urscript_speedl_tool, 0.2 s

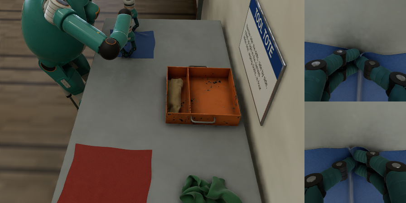R -138 1005 1366, 0 100 0, -100 0 3, 0, tips 0 -8 146, 12 5 146, -12 5 146. L -133 1005 1606, 1 100 -1, 100 -1 -4, 0, tips 0 9 145, 12 -2 145, -12 -2 146. Base. Camera 1022, 0 71 70, 100 0 0

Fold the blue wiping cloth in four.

speedl(in_tool([0.000, 0.000, 0.000, 0.00, 0.00, 0.00]), a=5) # right
rq_move(255) # right
set_thumb([0.000, 0.000, 0.000]) # right
set_index([0.000, 0.000, 0.000]) # right
set_middle([0.000, 0.000, 0.000]) # right
speedl(in_tool([0.000, 0.000, 0.000, 0.00, 0.00, 0.00]), a=5) # left
rq_move(254) # left
set_thumb([0.000, -0.014, -0.012]) # left
set_index([0.000, 0.012, -0.008]) # left
set_middle([0.000, 0.011, -0.012]) # left
set_base([0.000, 0.000, 0.00])
